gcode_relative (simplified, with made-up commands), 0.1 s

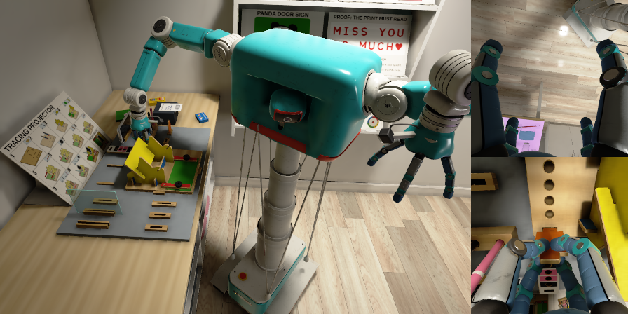R 253 -578 88, 2 -1 -100, 98 -18 2, 5, tips 0 -9 122, 10 0 122, 0 9 122, -10 0 122. L 265 390 464, 0 0 -100, 0 -100 0, 126, tips 0 73 123, 73 0 123, 0 -73 123, -73 0 123. Base. Camera 829 377 862, -61 -47 -63, -62 78 2

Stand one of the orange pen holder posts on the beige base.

T1 G91 G1 X0.0 Y-0.1 Z-2.4 A0.0 B0.0 C0.0 S0.0
